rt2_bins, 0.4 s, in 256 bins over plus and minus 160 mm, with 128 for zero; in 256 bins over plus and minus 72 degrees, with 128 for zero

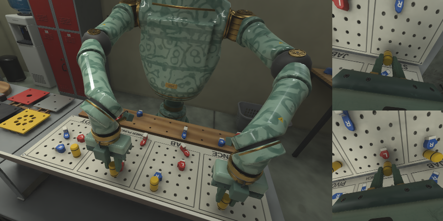R 592 -69 897, 0 1 -100, 1 100 1, 24. L 594 262 896, 1 0 -100, 1 100 0, 24. Base. Camera 853 128 1326, -80 -16 -58, -25 96 8

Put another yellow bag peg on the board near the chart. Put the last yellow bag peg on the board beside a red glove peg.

0 127 127 122 128 128 128 255 128 128 122 128 128 128 255 128 128 128
